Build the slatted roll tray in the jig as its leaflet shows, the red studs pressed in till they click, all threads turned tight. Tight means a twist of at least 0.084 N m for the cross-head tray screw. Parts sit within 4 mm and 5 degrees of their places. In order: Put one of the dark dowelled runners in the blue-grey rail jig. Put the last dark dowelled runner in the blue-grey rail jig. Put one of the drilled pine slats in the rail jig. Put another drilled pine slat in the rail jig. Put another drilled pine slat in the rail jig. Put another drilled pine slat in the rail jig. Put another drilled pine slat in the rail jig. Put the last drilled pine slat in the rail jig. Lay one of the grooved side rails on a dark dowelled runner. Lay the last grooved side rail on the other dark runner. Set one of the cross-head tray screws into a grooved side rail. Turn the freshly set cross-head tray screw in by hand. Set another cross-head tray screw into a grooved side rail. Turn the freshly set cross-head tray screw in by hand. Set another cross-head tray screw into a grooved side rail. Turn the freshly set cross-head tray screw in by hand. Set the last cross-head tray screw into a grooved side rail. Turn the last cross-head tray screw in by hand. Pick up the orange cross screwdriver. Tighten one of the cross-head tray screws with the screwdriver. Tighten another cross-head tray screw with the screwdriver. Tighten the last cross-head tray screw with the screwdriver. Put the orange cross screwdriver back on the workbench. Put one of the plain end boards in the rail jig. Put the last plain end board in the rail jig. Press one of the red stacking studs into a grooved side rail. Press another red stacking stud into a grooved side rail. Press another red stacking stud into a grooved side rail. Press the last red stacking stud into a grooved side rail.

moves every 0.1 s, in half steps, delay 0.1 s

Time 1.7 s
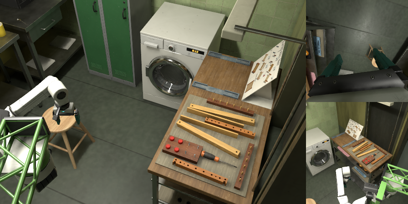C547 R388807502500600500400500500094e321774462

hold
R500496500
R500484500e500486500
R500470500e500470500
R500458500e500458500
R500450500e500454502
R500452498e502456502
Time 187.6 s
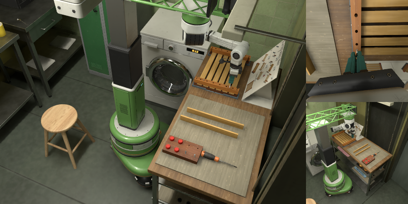C547 R624834606498600500525501597007e564772662

hold
hold
hold
R501512502
R501526502501500497500
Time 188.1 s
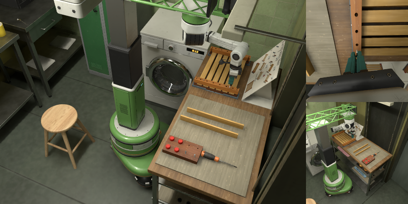C547 R624835606498600500525501597007e564773661

R500534500
R498534501501500497500
R500526500
R500514500500508500500
R502504499500546500500
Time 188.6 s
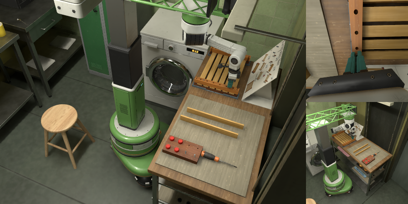C547 R624843606500600500525500597007e562776660

R503504501500586500500
R503504501499608498500
R503504501499612498500
R502504499502614499500
R502504499502614499500
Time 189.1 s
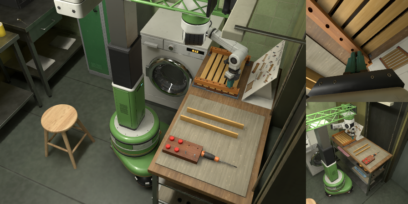C547 R624843606500600500588500548007e570764665

R499504498500614500500
R499504498500614500500
R498504497500614500500
R496504498501614502500
R496504498501614502500
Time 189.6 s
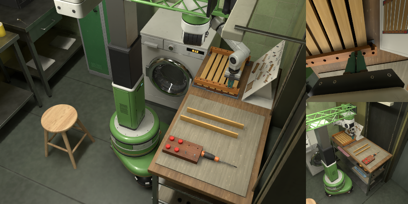C547 R625843606501600500586500450007e583748668

R495504499499614503500
R495504499499614503500
R496504500500614500500e527472491
R496504500500614500500e510490497
R497504502501606502510e502502499
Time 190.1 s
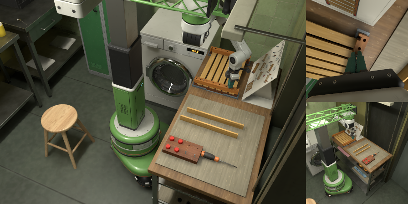C547 R625843606501600500501500400007e594735665

R495504503501568502508
hold
hold
hold
hold
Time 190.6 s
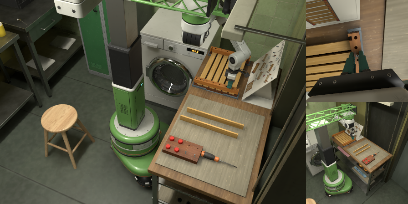C547 R624844606500600500462500407015e594735665

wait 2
R500500500500456500500
R500500500500410500500e457544514
R499500498500390500500
R499498498500388500500
R500500500500388500500
